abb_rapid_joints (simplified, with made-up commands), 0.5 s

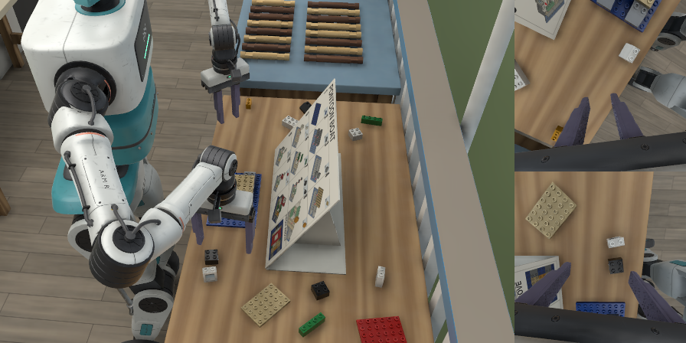R joints 61 70 -86 133 -113 80 -10, 300 -269 77, -1 0 -100, -96 26 1, 107. L joints 87 51 -113 131 71 -72 23, 309 190 83, 0 0 -100, -87 -50 0, 39. Torso joints 393. Base. Camera 356 -1021 1067, 2 70 -71, 100 -4 -1
T_ROB_R: MoveAbsJ [60.7,70.3,-86.1,132.9,-113.2,79.7,-10.3], v10, fine, tool0;
T_ROB_R: g_MoveTo 107.3;
T_ROB_L: MoveAbsJ [87.0,51.0,-113.3,131.3,71.0,-72.3,23.5], v10, fine, tool0;
T_ROB_L: g_MoveTo 39.5;
Set_torso [393.2];
Set_base [0.0,0.0,0.0];

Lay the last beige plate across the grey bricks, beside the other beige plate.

T_ROB_R: MoveAbsJ [61.6,78.7,-85.5,115.5,-105.3,71.4,-76.8], v300, fine, tool0;
T_ROB_R: g_MoveTo 113.9;
